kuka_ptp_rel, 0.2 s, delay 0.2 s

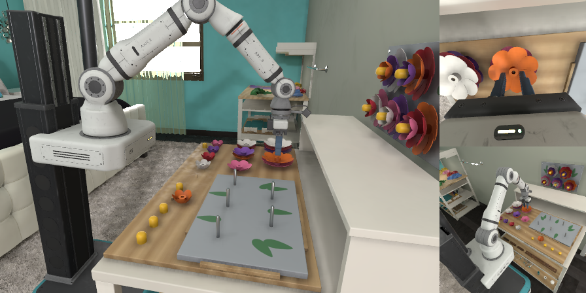R joints -12 45 89 -1 43 14, 705 122 827, 0 0 -100, -2 -100 0, 28. Torso joints 488. Base. Camera 647 -823 1148, -16 94 -32, 99 17 1

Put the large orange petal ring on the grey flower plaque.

PTP_REL {A1 0.19, A2 1.11, A3 -0.67, A4 0.27, A5 -0.02, A6 0.10}
